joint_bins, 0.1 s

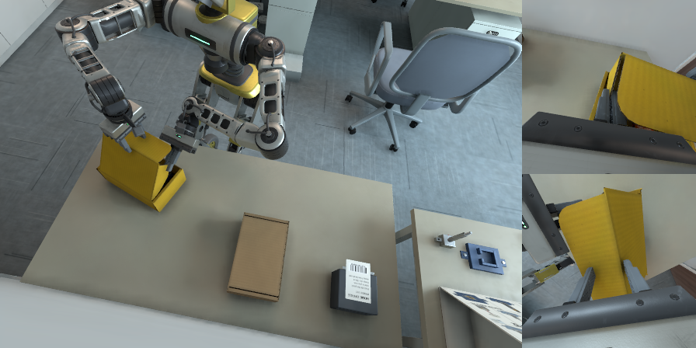R joints 96 10 -84 77 93 -99 -22, 474 -1 208, 1 -1 -100, 100 -1 1, 52. L joints 80 34 -103 129 13 -94 108, 468 100 136, 86 5 -50, 9 -99 7, 2. Torso joints 337. Base. Camera 727 512 916, -45 -16 -88, -49 87 9

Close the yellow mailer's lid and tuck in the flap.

128 128 128 128 128 128 128 120 130 127 126 128 129 128 129 65 128 128 128 128
